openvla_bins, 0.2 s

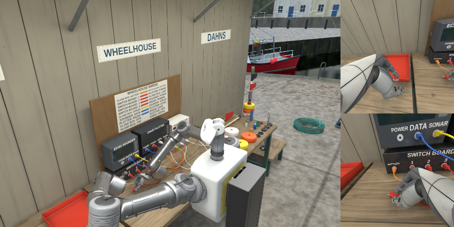R -249 531 1697, -51 86 -4, -57 -30 77, 1, tips 17 38 134, 17 64 135, 7 47 74, -11 43 65. L -322 457 1312, 15 68 72, 96 8 -28, 16, tips 15 -28 134, 16 -74 135, 7 -47 80, -11 -44 71. Base. Camera 1168, -3 -92 -38

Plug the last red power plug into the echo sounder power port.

127 116 123 128 128 128 0 128 129 127 128 128 128 128 128 127 128 128 127 128 128 128 128 128 128 39 128 128 128 128 128 128 128 128 128 128 128 128 128 128 128
